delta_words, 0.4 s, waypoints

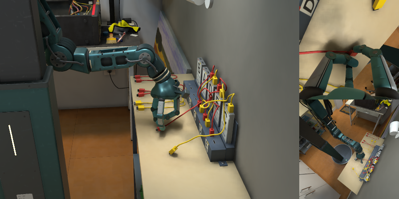R 48 666 1045, -2 96 -27, -98 -7 -18, 23, tips 0 15 120, 19 11 152, -19 11 152. Base. Camera 688, 0 48 88, 100 0 0

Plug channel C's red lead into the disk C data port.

R down 1 close 23t500500500i479488488m521488488
